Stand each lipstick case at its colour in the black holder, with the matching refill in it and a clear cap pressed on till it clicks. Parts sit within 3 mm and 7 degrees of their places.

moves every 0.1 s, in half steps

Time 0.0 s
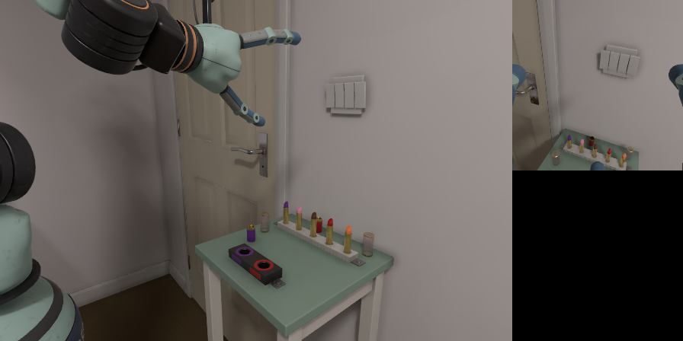C514 R500492380559512580571540442142t500418647i571541647m429541647e399429350

Rt500501500i499500500m501500500
R499504503499498503500t500512500i490494500m510494500
R497508507497496507500
R493516511494492513500t500510499i491495499m509495499
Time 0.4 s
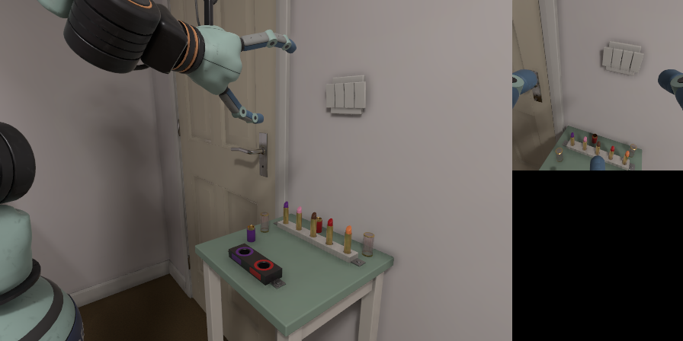C514 R499493381556516581571541443125t500429647i561535647m439535647e399429349

R487526517490486518500t500507499i491495499m509495499
R483538525485480526500t500506500i490494500m510495500
R478550533479476534500t500505500i490494500m510494500
R472562534470472542500t500506500i495497500m505497500
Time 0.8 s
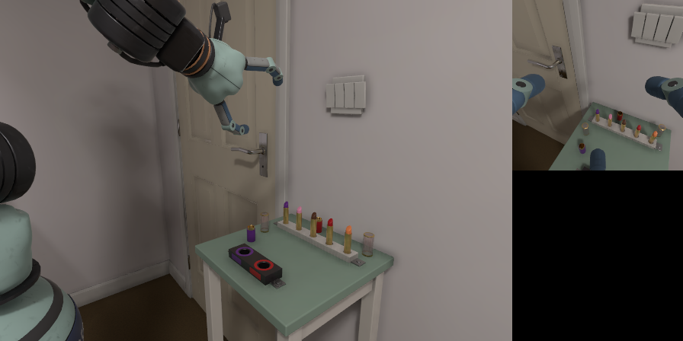C514 R494503387538537585569550448103t500437647i550529647m450529647e402429348

R465572534461470543500t500507500i496498500m504497500
R464578532452472540500t500508500i497498500m503498500
R465580527443472533500t500503501i491495500m509495500
R469580522436474521500t500520499i469482494m531482494
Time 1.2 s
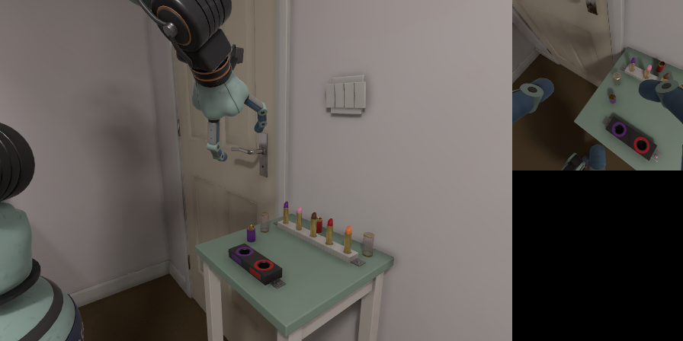C514 R486521392506573568567547443087t500445647i543525647m457525647e408429345

R478578518431474510500t500502500i501500500m499500500
R490572522434476492500i509505501m491505501
R503566531441474473500
R510552543455474462500
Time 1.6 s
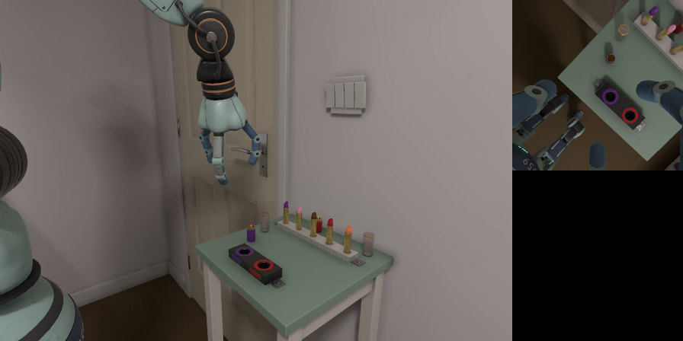C514 R484537397507596529581512443088t500447647i545525647m455525647e416430345

R513538551471474457500
R511526552486476459500
R507518550496478467500
R503512538502484477500
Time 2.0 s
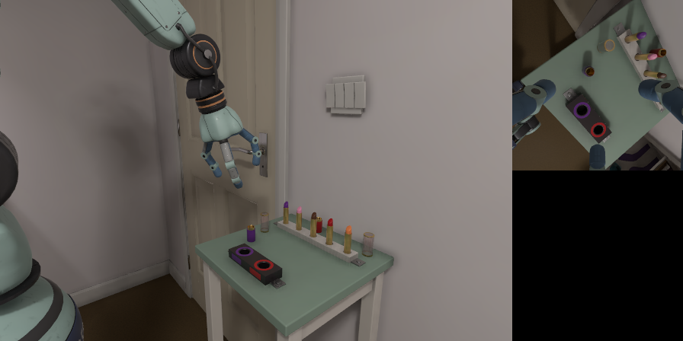C514 R487542408528593523589484457090t500447647i546526647m454526647e419430348

R500506526503490486500
R500502512502494492500
hold
R500500500
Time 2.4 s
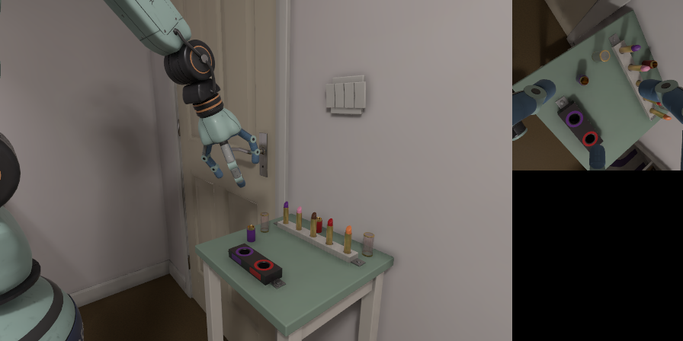C514 R488543410532591525589479460090t500447647i546526647m454526647e419430349

hold
Rt500501500i499500500m501500500
R503500501t500512500i490494500m510495500
R504502502
R508506505t500512500i490494500m510494500
R514510508499500503500t500512500i489494500m511494500
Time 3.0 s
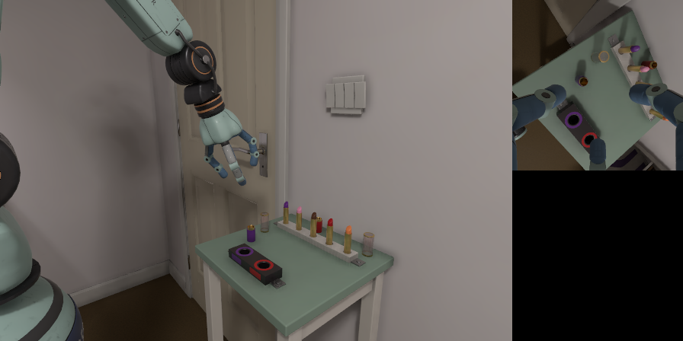C514 R488543411532591525589479460068t500459647i536521647m463521647e420431349

R517518508498500504500t500511500i490494500m511494500
R515528509496500505500t500514496i482490494m517490494
R513538509494500506500t500504500i496498500m504497500
R511546507494500506500t500514495i483490493m517490493
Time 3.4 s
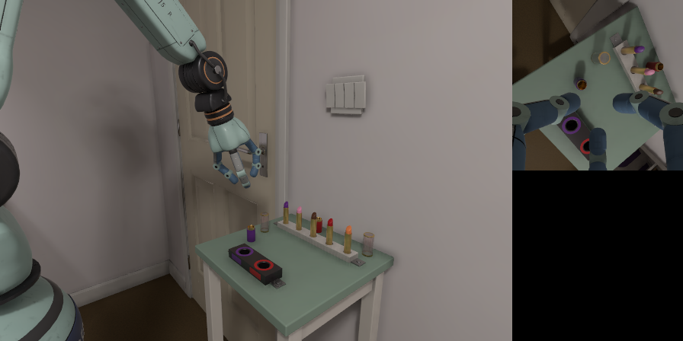C514 R492549413528593522590482461035t500473645i522512644m478513644e427433355

R510550505494498509500t500497502i504503502m496502502
R508552505494498509500
R507554503494500509500
R504552502494500509500
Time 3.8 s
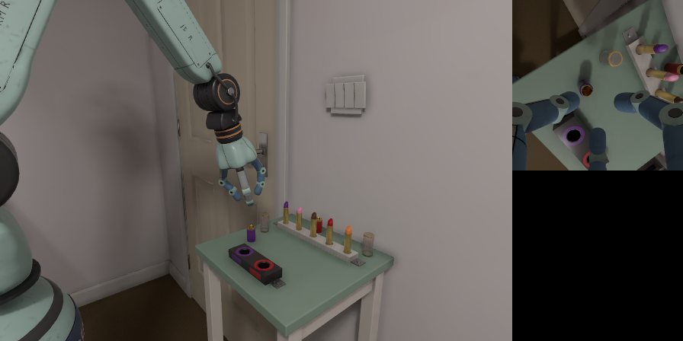C514 R493561414522596518592486462041t500471647i524514646m476514646e436437363

R503546501494500509500
R503542501494500506500
R500536500496500505500i501500500
R501528502
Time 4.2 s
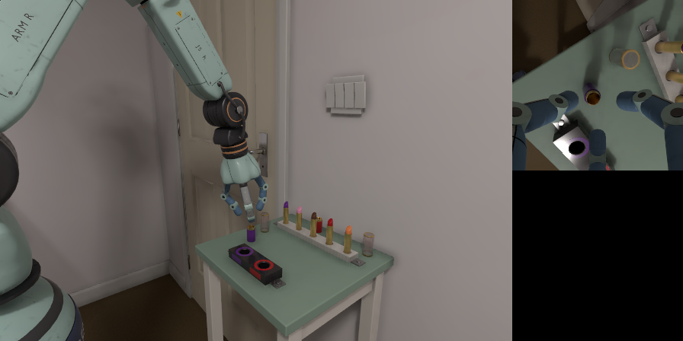C514 R494570414517598514592489463043t500470647i525515646m475515646e442442368

R500520500498500501500
R500514500
hold
hold
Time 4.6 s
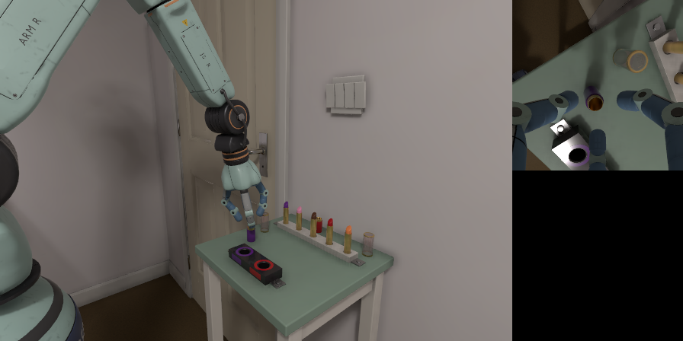C514 R494573414517598513592489463043t500470647i526515646m475515646e444443370

R500502500t500502500i499500500m501500500
R500516500t500506500i496498500m504498500
R502530499
R502536499t500506500i496498500m504498500
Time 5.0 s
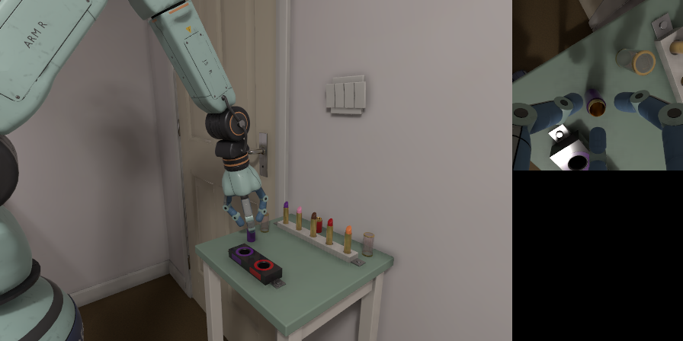C514 R494577414516598513592489463035t500476647i523513646m478513646e446445371

R500532500t500506500i496497500m504498500
R500520500t500506500i496497500m504498500
R500506500500498500500t500506500i496497500m504498500
Rt500506500i496498500m504497500
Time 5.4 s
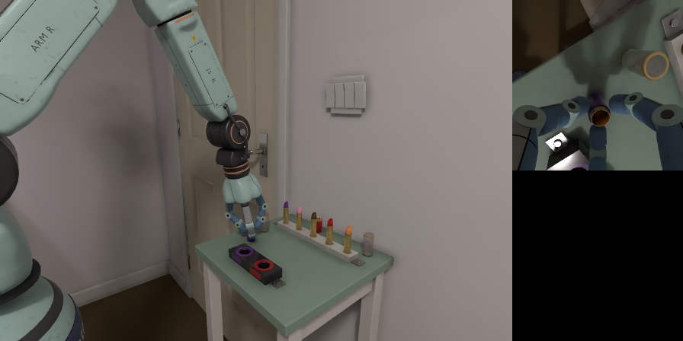C514 R494581414516598513593489464023t500483647i518510647m482511646e449447373

R500500500t500506500i496498500m504497500
Rt500506499i496498500m504497500
R500498500t500502499i498499499m501499499
R500486500t500506497i492495496m507496496
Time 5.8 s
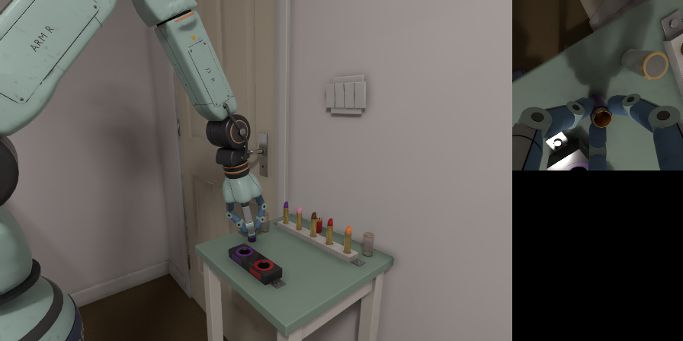C514 R494580414516598513593489464019t500486647i517510647m484509647e448447373

R500474493499500503500t500511494i486492492m513492492
R498460466496500505500t500514493i484490491m516491491
R496456437494500506500t500513493
R495468416495500508500
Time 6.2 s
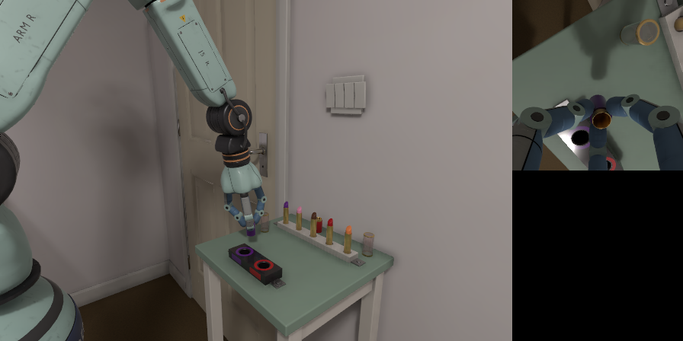C514 R493572404513599511593492464016t500487646i515509646m485509646e444442367

R493484410494500509500
R494500433494500506500
R497508462
R498506482
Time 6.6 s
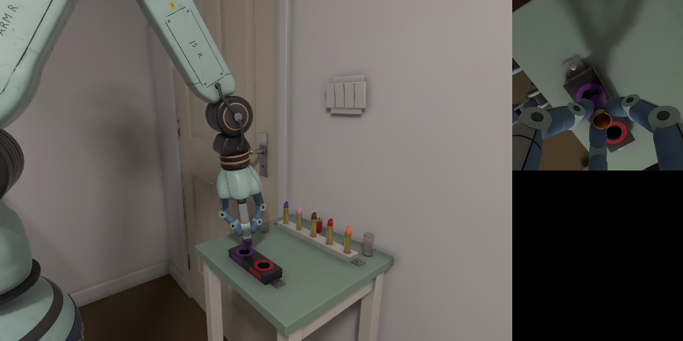C514 R492572392509599508593494464016t500488646i515509646m485509646e443440361

R500502496498502501500
hold
R500500500498500501500
R500500500
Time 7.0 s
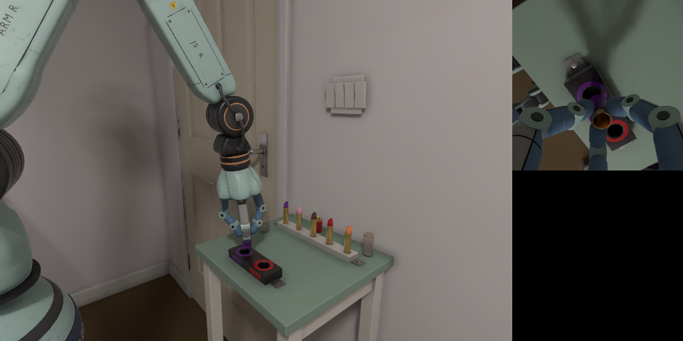C514 R492572391509599507593494464016t500488646i515509646m485509646e443440361

hold
R498502501502500499500
R494506501503500498500
R491506501503500498500
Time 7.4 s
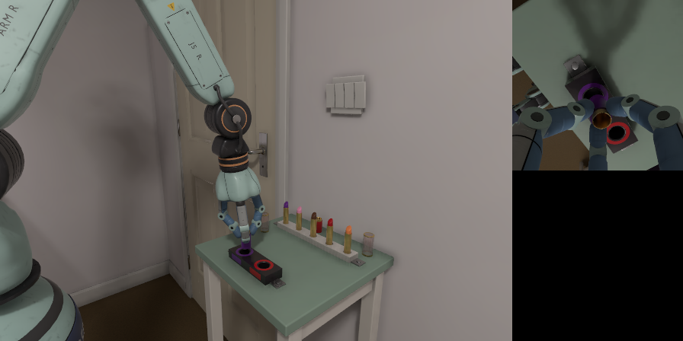C514 R491573392510599509593494464016t500488646i515509646m485509646e443440361

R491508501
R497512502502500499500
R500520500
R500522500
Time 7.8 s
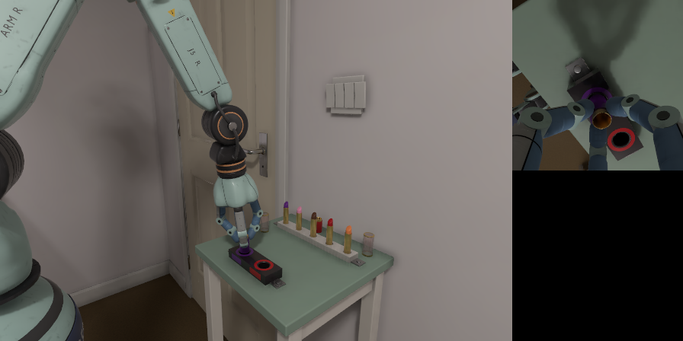C514 R490576392510599510593494464016t500488646i515509646m485509646e444441362

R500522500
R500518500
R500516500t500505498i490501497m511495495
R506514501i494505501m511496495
